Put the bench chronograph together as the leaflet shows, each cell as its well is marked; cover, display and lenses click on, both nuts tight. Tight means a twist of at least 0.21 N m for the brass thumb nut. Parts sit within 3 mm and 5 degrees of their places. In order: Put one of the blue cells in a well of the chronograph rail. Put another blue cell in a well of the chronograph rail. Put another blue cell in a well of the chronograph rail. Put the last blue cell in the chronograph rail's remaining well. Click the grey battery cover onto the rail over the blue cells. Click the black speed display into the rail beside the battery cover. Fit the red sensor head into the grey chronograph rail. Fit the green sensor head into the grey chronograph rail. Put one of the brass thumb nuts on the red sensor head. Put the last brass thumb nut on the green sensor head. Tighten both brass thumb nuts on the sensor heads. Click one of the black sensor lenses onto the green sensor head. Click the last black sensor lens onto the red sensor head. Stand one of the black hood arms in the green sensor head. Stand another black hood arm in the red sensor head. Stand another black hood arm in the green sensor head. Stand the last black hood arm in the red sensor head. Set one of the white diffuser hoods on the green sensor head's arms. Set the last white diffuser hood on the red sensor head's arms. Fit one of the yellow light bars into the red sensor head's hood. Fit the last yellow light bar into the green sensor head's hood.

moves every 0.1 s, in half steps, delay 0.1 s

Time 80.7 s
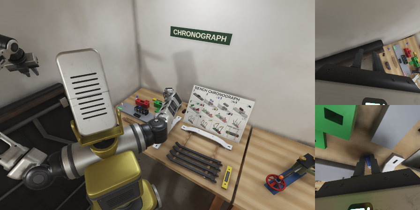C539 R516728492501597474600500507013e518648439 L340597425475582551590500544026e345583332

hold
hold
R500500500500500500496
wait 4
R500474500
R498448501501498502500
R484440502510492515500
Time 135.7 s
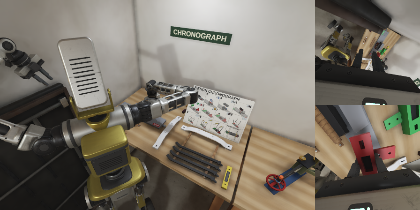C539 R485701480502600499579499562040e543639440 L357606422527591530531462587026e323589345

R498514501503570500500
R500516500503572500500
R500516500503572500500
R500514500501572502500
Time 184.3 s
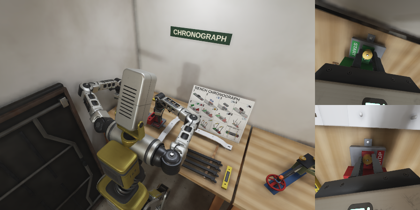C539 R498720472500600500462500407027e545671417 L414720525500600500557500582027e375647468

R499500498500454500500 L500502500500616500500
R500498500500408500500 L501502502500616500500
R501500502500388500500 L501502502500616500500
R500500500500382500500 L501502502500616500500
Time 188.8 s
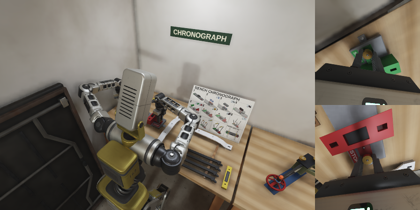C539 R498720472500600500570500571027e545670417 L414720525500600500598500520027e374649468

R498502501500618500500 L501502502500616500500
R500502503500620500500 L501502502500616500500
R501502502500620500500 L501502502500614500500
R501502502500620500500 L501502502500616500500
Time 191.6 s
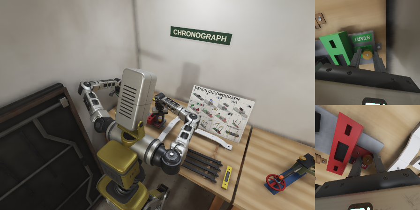C539 R498720472500600500599500515035e545670417 L414720525500600500443500582035e376644468

R500500500500450500500 L500500500500502500500
R500500500500406500500 L500500500500512500500
R500500500500386500500 L500500500500550500500
R500500500500382500500 L500500500500590500500
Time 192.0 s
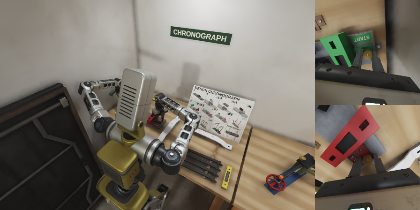C539 R498720472500600500581500558035e545670417 L414720525500600500450500587025e376644468

R500500500500382500500 L500502500500608500494
R500500500500380500500 L500502500500614500500
R500500500500380500500 L500502500500616500500
R500500500500382500500 L500502500500616500500
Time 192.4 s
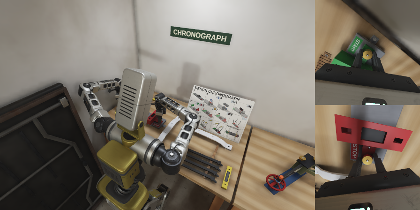C539 R498720472500600500506500600035e545669417 L414720525500600500528500596025e375646468

R500500500500382500500 L500502500502616499500
R500500500500380500500 L500502500502616499500
R500500500500380500500 L501502502500616500500
R500500500500382500500 L501502502500616500500
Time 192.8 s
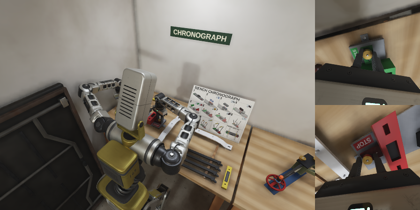C539 R498720472500600500426500567035e545669417 L414720525500600500591500541025e374649468

R501500502500382500500 L501502502500616500500
R501502502500390500487 L501502502500616500500
R500502500500432500500 L501502502500614500500
R500502500500486500500 L501502502500614500500
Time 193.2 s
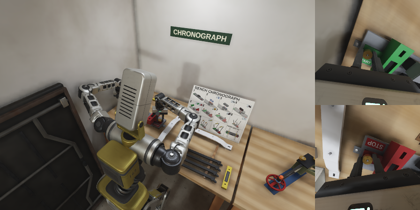C539 R498720472500600500400500493026e545669417 L414720525500600500590500457025e373650468

R500502500499546498494 L501502502500616500500
R500502500500592500500 L501502502500608500510
R500502500500612500500e501510502 L501500502500566500500
R500502500500618500500 L500498500500514500500
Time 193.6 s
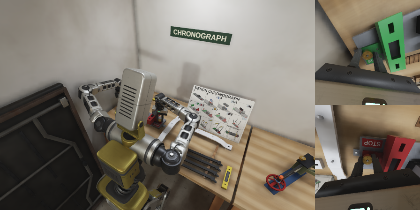C539 R498720472500600500406500534025e545669417 L414720525500600500532500405035e373651468

R500502500500620500500 L500498500500456500500
R500502500500620500500 L500500500500410500500e499498498
R500502500500618500500 L500500500500390500500
R500502500500618500500 L500502500500386500500
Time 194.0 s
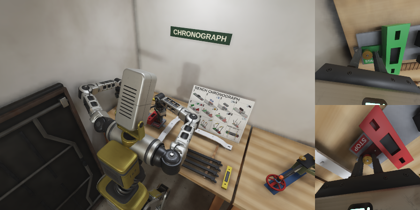C539 R498720472500600500467500594025e545670417 L414720525500600500567500426035e373651468

R500502500500620500500 L501500502500386500500
R500502500500620500500 L500500500500384500500
R500502500500618500500 L500500500500384500500
R500502500500618500500 L500500500500384500500e499498498
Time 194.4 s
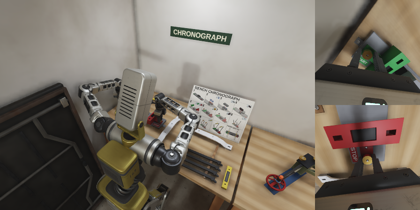C539 R498720472500600500552500585025e545670417 L414720525500600500600500503035e374650468

R500502500500620500500 L500500500500384500500
R500502500500620500500 L500500500500384500500
R500502500500620500500 L500500500500384500500
R501502502500618500500 L500500500502384499500
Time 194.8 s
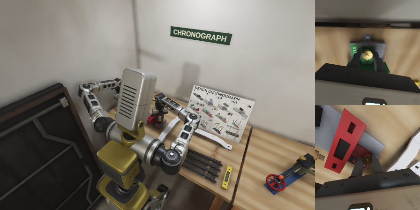C539 R498720472500600500599500513025e545670417 L414720525500600500562500578035e374648468

R501502502500618500500 L500500500500386500500
R501502502500620500500 L500500500500386500500
R501502502502620499500 L501500502500384500500
R501502502502612499500 L500500500500392500500
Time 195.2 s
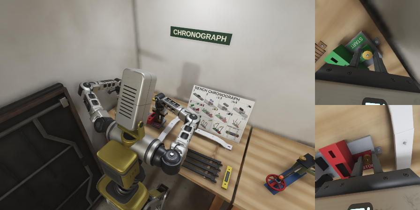C539 R498720472500600500572500431025e545670417 L414720525500600500481500598035e375646468

R501502502500570500500 L500500500500432500500
R501502502500526500500 L500500500500476500500
Re498506501
hold
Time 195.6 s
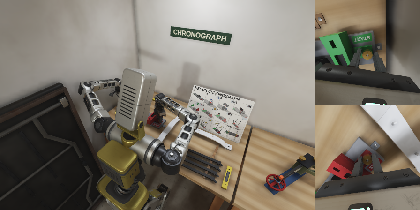C539 R498720472500600500537500407025e545670417 L414720525500600500443500582035e376644468

hold
R501502502500548500500 L501500502500502500486
R501502502500598500500 L501502502500512500500
R501502502500616500500 L500502500500548500500
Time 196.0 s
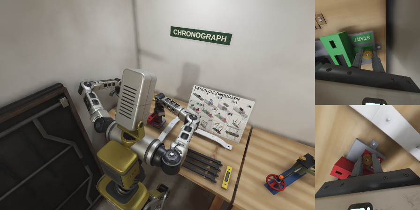C539 R498720472500600500513500401025e545671417 L414720525500600500445500583026e376644468

R500502500500610500510 L500502500500588500500
R500502500500568500500 L500502500500610500494
R500500500500514500500 L500502500500614500500
R500498500500454500500 L500502500500616500500
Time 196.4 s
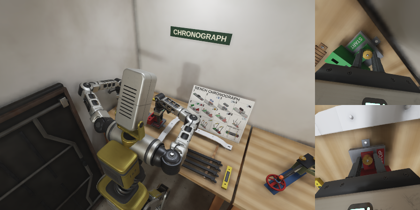C539 R498721472500600500453500412035e545672417 L414720525500600500507500600025e375646468

R500500500500408500500 L498502501500616500500
R500500500500388500500 L498502501500616500500
R501500502500382500500 L500502503500616500500
R501500502500380500500 L500502503500614500500
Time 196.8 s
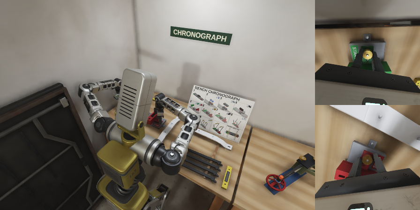C539 R498720472500600500518500402035e545671417 L414720525500600500581500559025e374648468

R500500500500382500500 L500502503500614500500
R498500501500382500500 L500502503500616500500
R498500501500380500500 L501502502500616500500
R498500501500380500500 L501502502500616500500
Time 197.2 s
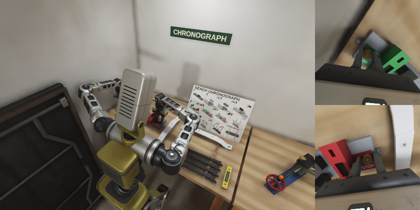C539 R498720472500600500588500452035e545670417 L414720525500600500597500477025e373650468

R500500500500380500500 L501502502500616500500
R500500500500382500500 L501502502500616500500
R500500500500382500500 L501502502500608500510
R501502502500380500500 L501502502500566500500
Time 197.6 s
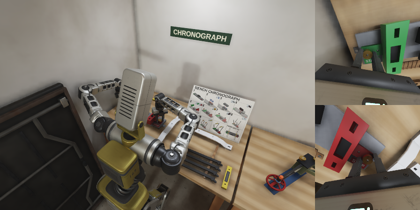C539 R498720472500600500592500538035e545670417 L414720525500600500546500411025e373651468

R501502502500380500500 L501502502500514500500
R500500500500382500500 L500500500500454500500e497506500
R500500500500382500500 L500498500500410500500
R500500500500380500500 L500500500500390500500
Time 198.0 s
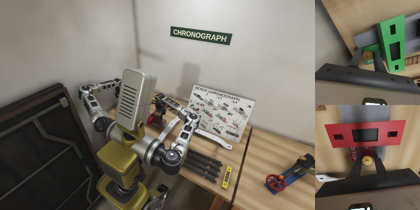C539 R498720472500600500528500596035e545670417 L414720525500600500551500414035e373652468

R502500499500380500500 L503500500500386500500
R502500499500382500500 L502500499500386500500
R500500500500382500500 L500500500500384500500
R500500500500380500500 L500500500500384500500
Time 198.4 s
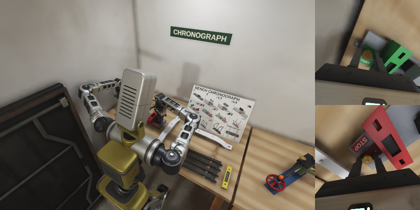C539 R498720472500600500443500582035e545669417 L414720525500600500598500481035e373651468

R500500500500380500500 L500500500500384500500
R500500500500382500500 L500500500500384500500
R500500500499390498486 L500500500500384500500
R500502500499432498500 L500498500502386499500e499496498
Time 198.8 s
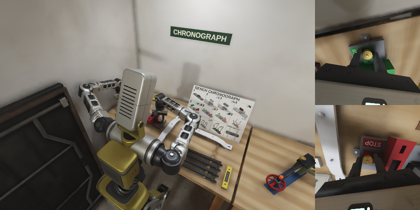C539 R498720472500600500400500508035e545669417 L414721525500600500578500563035e374648468

R500502500500486500500 L500500500500386500500
R500502500500544500500 L500502500500384500500
R500502500500586500500 L500500500500384500500
R500502500500608500492 L500500500500384500500
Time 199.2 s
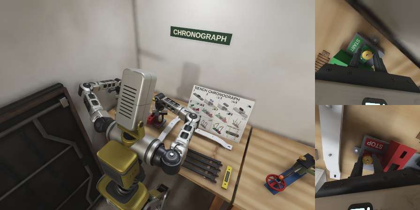C539 R498720472500600500401500511027e545669417 L414720525500600500503500600035e375647468

R500502500500606500500e501508502 L500500500500392500500
R500502500500566500500 L500500500500432500500
R500502500500524500500 L500500500500476500500
hold
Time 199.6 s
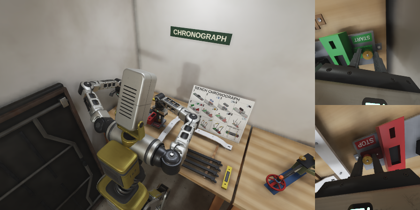C539 R498721472500600500425500566027e545670417 L414720525500600500443500582035e376644468

hold
R500502500500546500500 L500500500500502500486
R500502500500594500500 L500500500500512500500
R500502500500612500500 L500502500500550500500
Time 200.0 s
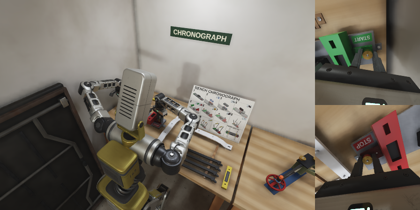C539 R498721472500600500442500582027e545670417 L414720525500600500444500583027e376644468

R500502500500612500500 L500502500500590500500
R500502500500612500500 L500502500500608500500
R500502500500614500500 L500502500500614500492
R500502500500614500500 L500502500500616500500
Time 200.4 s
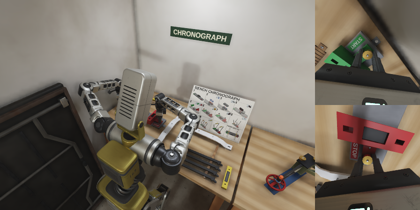C539 R498721472500600500523500597027e545670417 L414720525500600500507500600027e375646468

R500502500500614500500 L500502500500616500500
R500502500500614500500 L500502500500616500500
R500502500500612500500 L500502500500616500500
R500502500500612500500 L501502502500616500500
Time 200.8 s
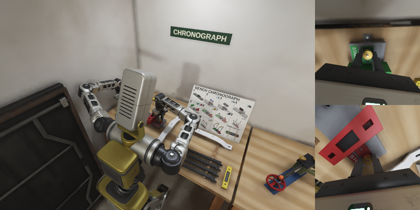C539 R498721472500600500588500547027e545670417 L414720525500600500581500559027e374648468

R500502500500614500500e498508501 L501502502500616500500
R501502502500614500500 L501502502500614500500
R500502500500612500500 L501502502500614500500
R500502500500614500500 L501502502500616500500
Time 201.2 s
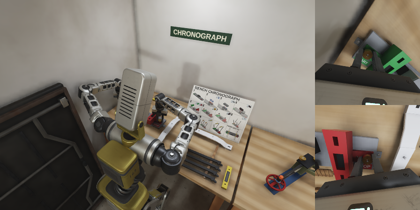C539 R498721472500600500594500466027e545671417 L414721525500600500597500478027e373650468

R500502500500614500500 L501502502500616500500
R501502502500614500500 L501502502502616499500
R501502502500614500500 L501502502502608499510
R500502500500614500500 L501500502500566500508
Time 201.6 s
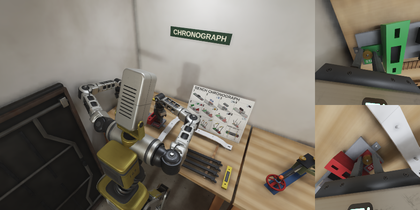C539 R498721472500600500536500407027e545671417 L414721525500600500547500411027e373651468

R500502500500604500500
R500502500500568500500
hold
hold
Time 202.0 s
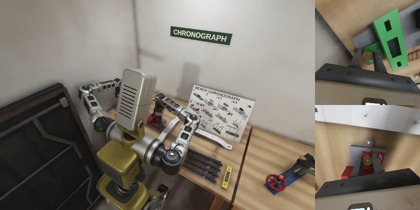C539 R498721472500600500477500403027e545672417 L414721525500600500529500404035e373652468

hold
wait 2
R500500500500532500500 L500500500500454500500e497506500
R500500500500556500500 L500500500500414500500
R498500501500542500500 L500502500500436500500
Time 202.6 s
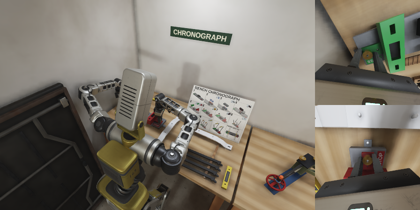C539 R498721472500600500463500407027e545672417 L414721525500600500550500413035e373652468

hold
L500500500
L500500500500500500500
hold
R500500500500502500515 L500500500500492500500
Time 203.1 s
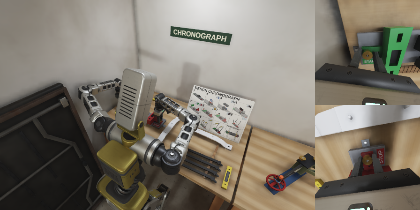C539 R498721472500600500452500412027e545672417 L414721525500600500565500424035e373652468

L500500500500452500500
L500500500500410500500
L500500500500390500500
L500500500500384500500
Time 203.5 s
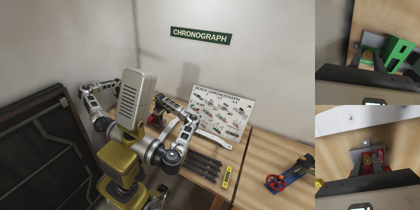C539 R498721472500600500451500413029e545672417 L414721525500600500592500461035e373651468

L500500500500384500500
R500498500 L500500500500384500500
R500478500 L500500500500384500500
R500458500 L500500500500384500500e499500498
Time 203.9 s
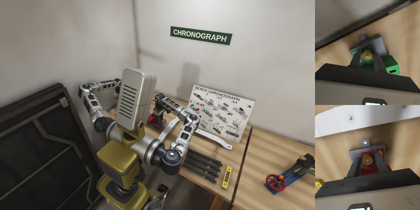C539 R498720472500600500451500413042e545672417 L414721525500600500589500545035e374649468

R500452500 L500498500502384499500
R500458500 L500500500500384500500
R500474500 L500500500500386500500
L500500500500386500500
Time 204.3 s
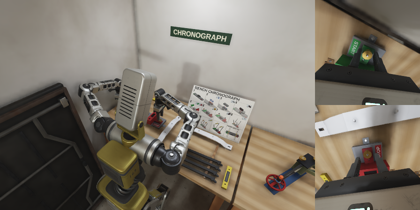C539 R498711472500600500451500413042e544667417 L414721525500600500524500597035e374648468

L500500500500384500500
L500500500500392500487
L500500500500434500500
L500502500502486499500
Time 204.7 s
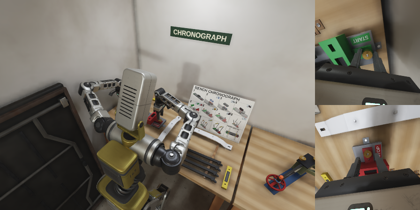C539 R498710472500600500451500413042e544666417 L414721525499600500447500585027e376645468

L500502500502542499500
L500502500500582500500
L500502500500600500492
L500502500500606500500
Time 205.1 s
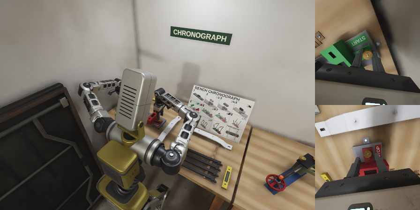C539 R498710472500600500451500413042e544666417 L414721525500600500482500598027e375646468

L500502500500608500500
L500502500500608500500
L500502500500606500500
L500502500500606500500
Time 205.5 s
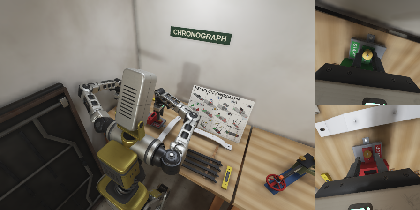C539 R498710472500600500451500413042e544666417 L414721525500600500558500581027e374648468

L501502502500606500500
L501502502500608500500
L501502502500608500500
L500502500500606500500
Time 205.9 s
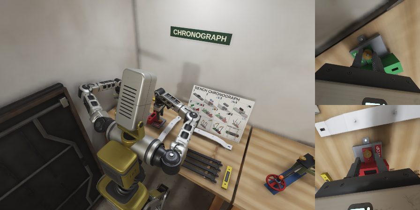C539 R498710472500600500451500413042e544666417 L414721525500600500599500515027e374650468

L500502500502606499500
L500502500500608500500
L500502500500608500500
L501502502500602500500
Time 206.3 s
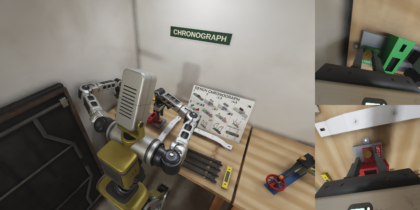C539 R498710472500600500451500413042e544666417 L414721525500600500580500441026e373651468

L500502500500566500500
L500500500500526500490
L500500500502506499490
hold
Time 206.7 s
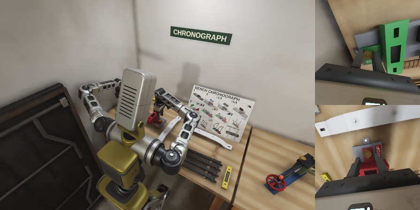C539 R498710472500600500451500413042e544666417 L414721525500600500552500415027e373652468

hold
hold
L500500500500530500500
L500500500500554500500
L500500500500540500500
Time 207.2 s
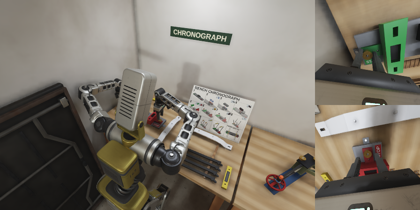C539 R498710472500600500451500413042e544666417 L414721525500600500545500411027e373652468

hold
L500500500500502500504
hold
hold
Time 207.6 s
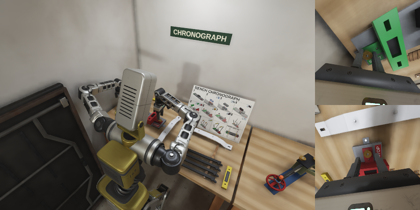C539 R498710472500600500451500413042e544666417 L414721525500600500528500404026e373652468

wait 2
R509472499509484499500 L500500500500500500516
R523442494518466497500 L500496500
R542420487525452494500 L500472500
R555418481529446489500 L501446502501498502500
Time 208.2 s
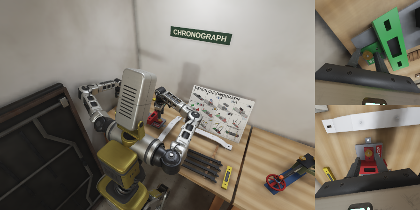C539 R500704471501600506462506408042e548663415 L414721525500600500527500404042e372652468

R557438479526454489500 L506426508505492507500e507482500
R549468480519466492500 L513416518508486511500e522468504
R529488489509482496500 L526410536514478517500
L537410552520472520500
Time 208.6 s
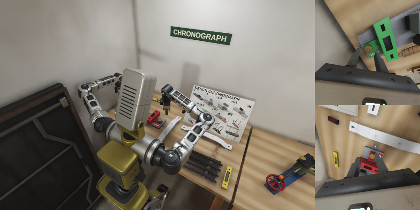C539 R512691467503597526496526403042e561658405 L415706527496600503533504406042e375647468

R500500500 L541436554517474517500
L537468545514482512500
L521490527
L507498510503498500500
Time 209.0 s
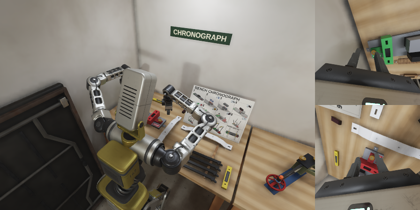C539 R513691466502596527498527404042e562658404 L424692538482598513547520414042e391637472

L498500501
hold
hold
hold
